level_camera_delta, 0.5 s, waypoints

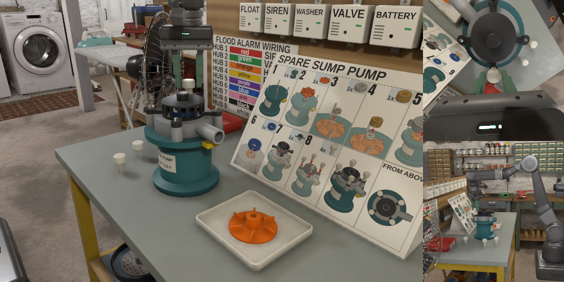R -53 182 740, 0 100 0, -100 0 3, 36. Base. Camera 396, 0 41 91, 100 1 0

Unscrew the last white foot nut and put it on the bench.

R499500500500580500500 B500500500
